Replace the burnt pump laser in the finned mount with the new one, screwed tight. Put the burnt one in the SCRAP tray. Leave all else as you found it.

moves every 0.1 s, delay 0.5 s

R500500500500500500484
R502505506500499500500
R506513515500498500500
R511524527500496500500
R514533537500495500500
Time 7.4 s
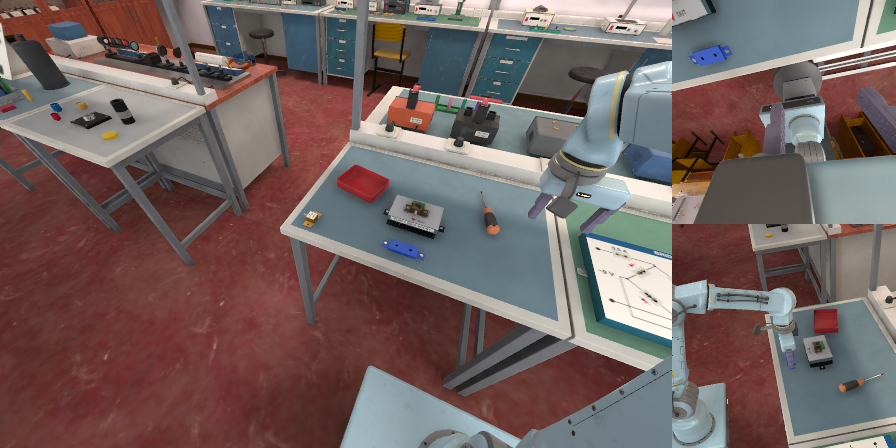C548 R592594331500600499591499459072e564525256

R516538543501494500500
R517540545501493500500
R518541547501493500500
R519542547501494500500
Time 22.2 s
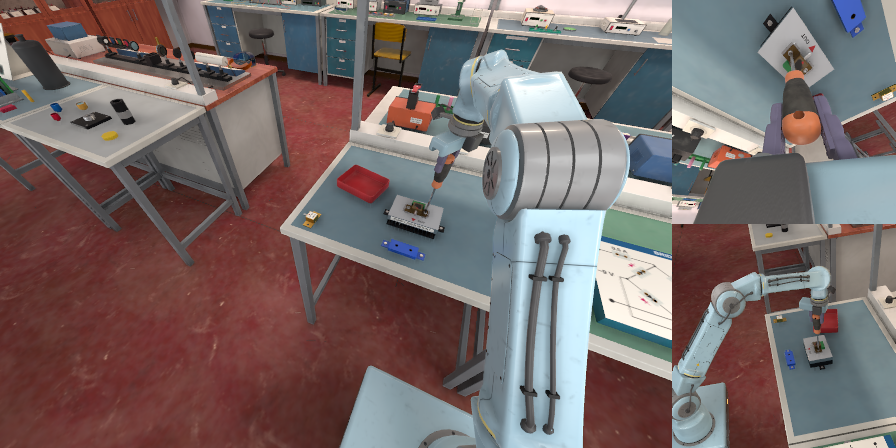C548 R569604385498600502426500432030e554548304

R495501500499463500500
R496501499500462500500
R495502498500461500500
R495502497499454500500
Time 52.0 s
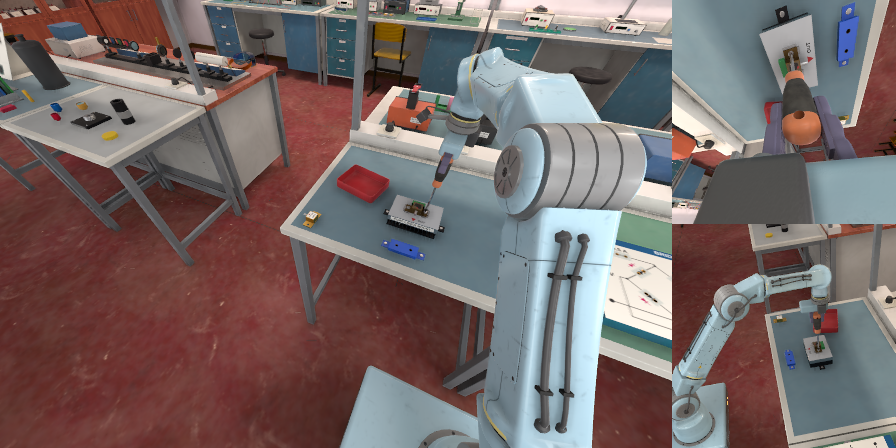C548 R567604386498600500481500402030e559549305

R495503494499444500500
R496503493499444500500
R498503492499444500500
R499503492499445500500
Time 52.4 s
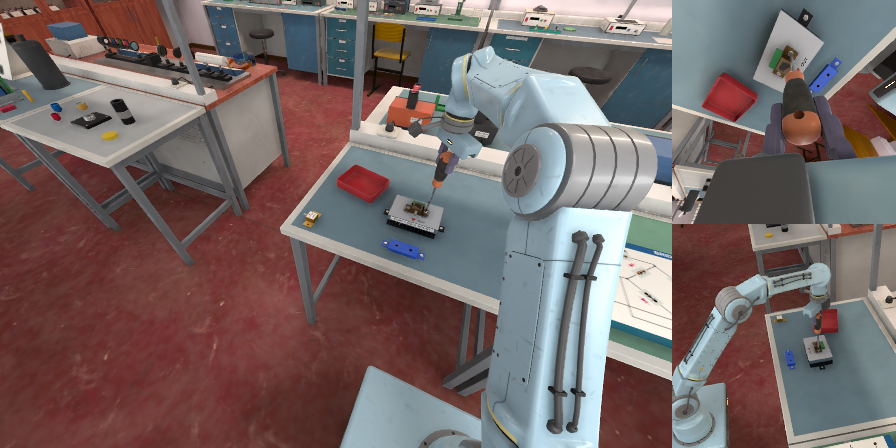C548 R565604386498600499550500413030e562549304

R501503492499445500500
R502503492500445499500
R504503492500445499500
R505503494499447500500e515499495
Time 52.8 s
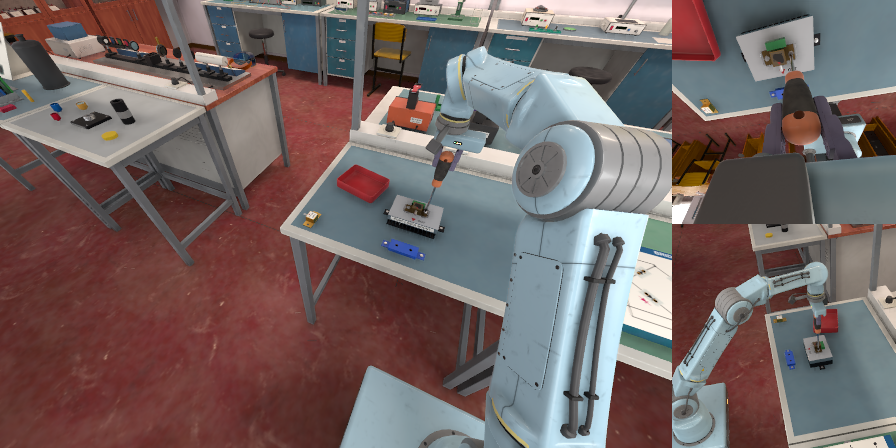C548 R563604384500600498598500479030e565548302

R507503496499447500500e516501497
R507503496499447499500e514501497
R507503497500448499500
R508503499500448500500
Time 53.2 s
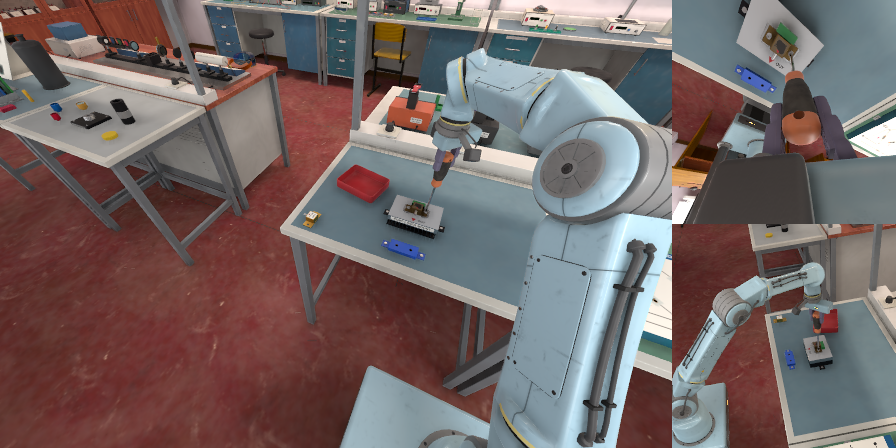C548 R563604380502600499581499558030e569545299

R506502500499459500500
R503502500499479499500
hold
hold
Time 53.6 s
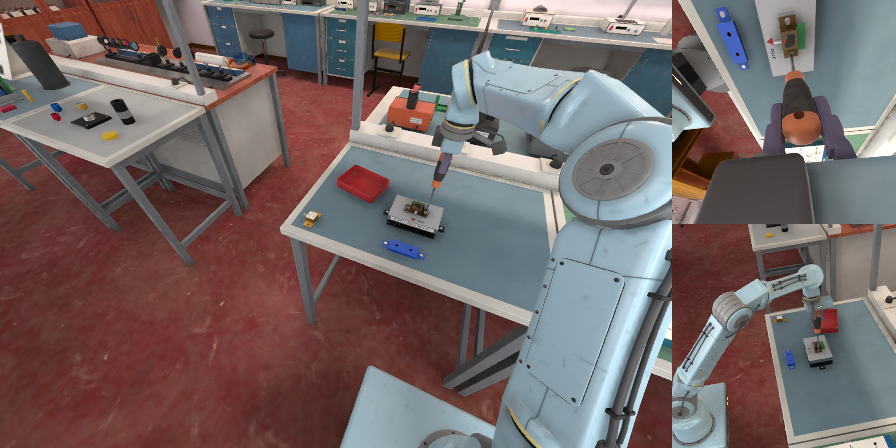C548 R566604379502600501505499600030e575545297

R501499500
R500495499499501500500
R499493499499507500500
R498492499499517500500
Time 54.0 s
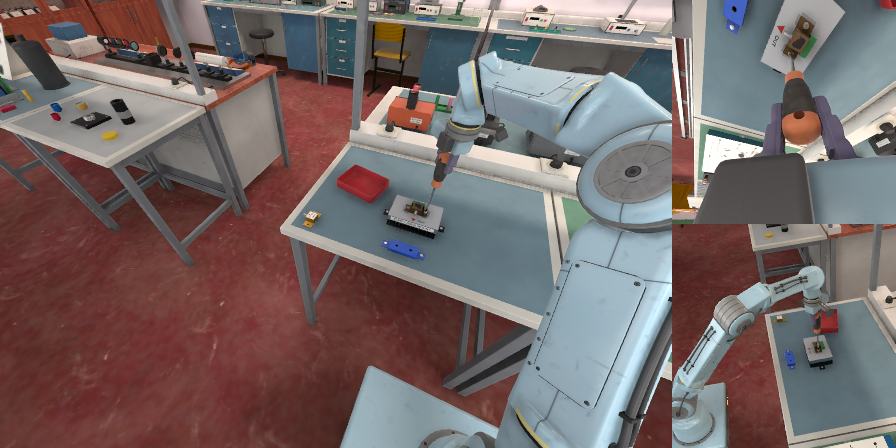C548 R567604379502600502469499595030e578546297

R496491501499531500500
R494489501500543500500
R491492502500549499500
R490496504499552499500
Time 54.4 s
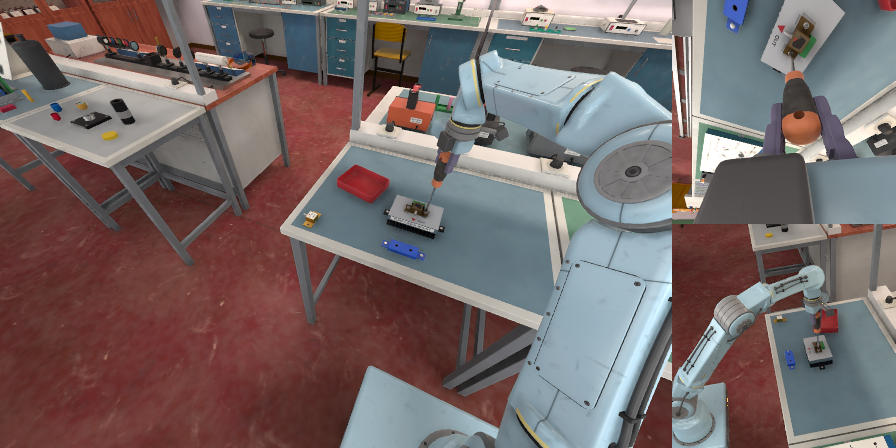C548 R567602378502600501473500596030e577546297

R490499507499552500500
R490500508499553500500
R490500508500552500500
R492500509500551500500
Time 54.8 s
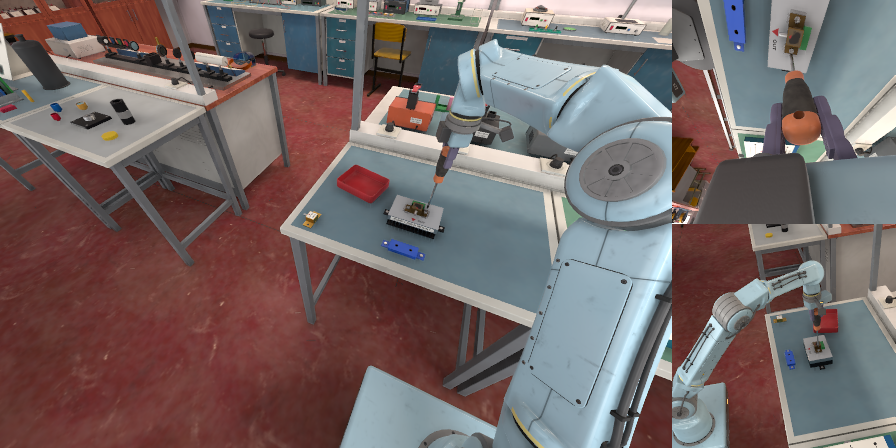C548 R565599379502600499532500595030e572545298

R493500509499553500500
R495500510499554500500
R496500509499554500500e494508509
R497500509499554500500
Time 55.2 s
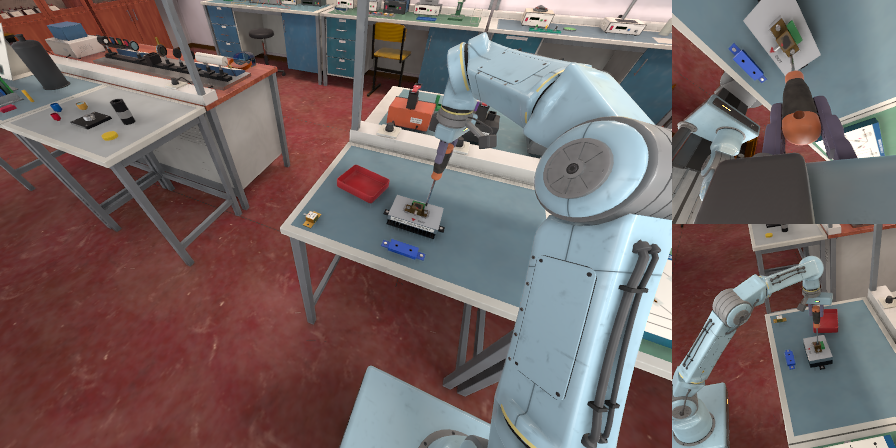C549 R560598382501600497590500544030e565547302

R499500508500553500500
R500501507500553500500
R501500506500553500500
R501500505499552501500
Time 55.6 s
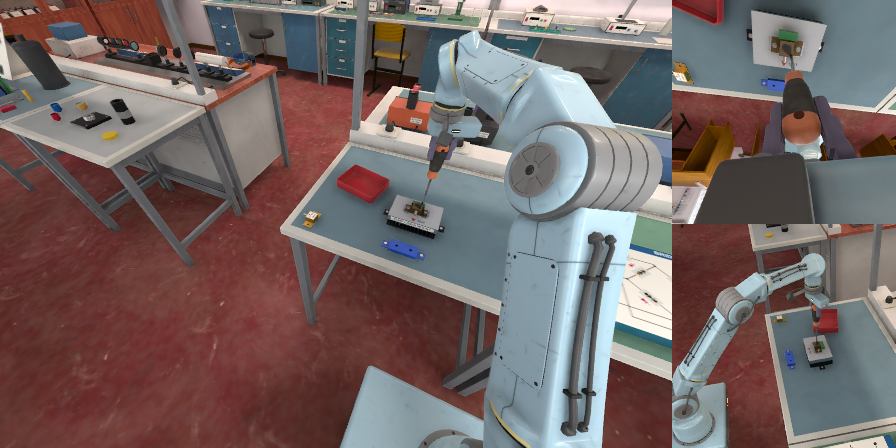C548 R558598386500600497596499474030e561550306

R501500503499552501500
R501500502499552500500
R501500501499552500500
R500500500500552500500
